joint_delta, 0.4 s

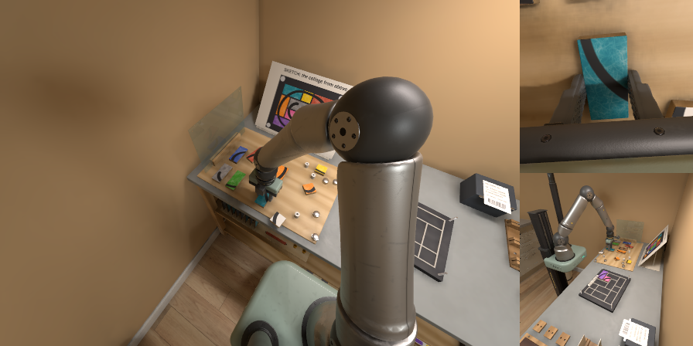R joints -42 33 13 118 -14 31 65, 308 359 25, 0 0 -100, 1 -100 0, 41. Torso joints 510. Base. Camera -6 188 690, 49 30 -82, 53 -85 0

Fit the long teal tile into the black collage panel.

R538434510505539562488488 B500500500
